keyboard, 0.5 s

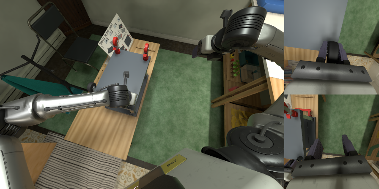R 266 339 327, 1 91 42, 100 0 -2, 58. L -69 496 177, 9 94 32, 96 0 -27, 26. Base. Head -29 69. Camera 868, 0 93 36, 100 0 0

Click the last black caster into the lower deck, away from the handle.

L> f16 w1 x26
